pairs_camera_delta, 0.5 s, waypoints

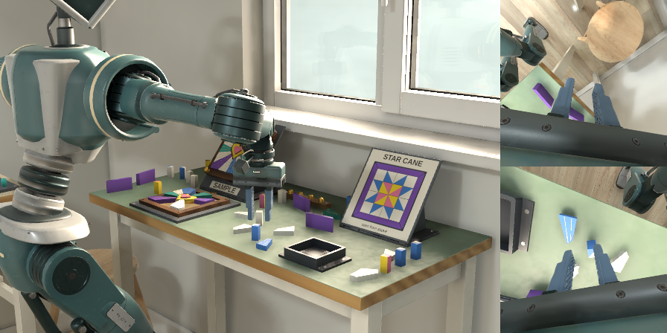R 21 110 1623, 1 97 24, -97 -5 25, 29. L -488 -104 2137, 2 97 24, 18 -24 95, 28. Base. Camera 572, -2 -97 -25

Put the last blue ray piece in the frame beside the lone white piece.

R: position x=+12 y=+19 z=-20 rotation rx=+0.0 ry=+13.2 rz=+3.3 | L: position x=+0 y=-1 z=+0 | base forward=-1 left=+0 turn_left=+0.0
